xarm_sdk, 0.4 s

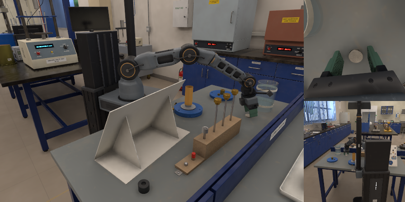R 639 330 850, 24 14 -96, 51 -86 0, 58. Base. Camera 726 -755 1334, -53 75 -39, 83 56 -3
arm.set_servo_cartesian([638.8, 330.3, 849.8, -179.9, -16.0, 30.4])
arm.set_gripper_position(528)
base.move(0.0, 0.0, 0.0)

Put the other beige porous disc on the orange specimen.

arm.set_servo_cartesian([641.4, 331.7, 839.2, -180.3, -15.8, 30.1])
base.move(0.1, 0.0, 0.0)
